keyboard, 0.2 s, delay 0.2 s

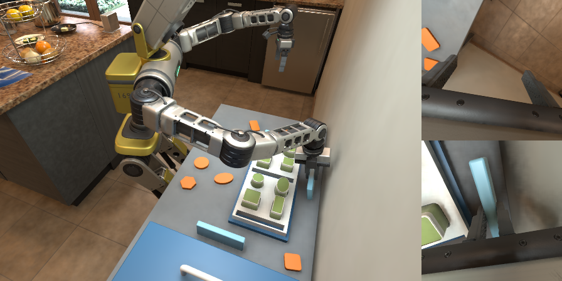R 362 721 595, 21 97 -8, 90 -22 -37, 17. L 313 535 1106, 0 100 0, 4 0 100, 110. Base. Camera 767, 0 68 74, 100 0 0

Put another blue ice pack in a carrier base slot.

R> a1 r16 x17
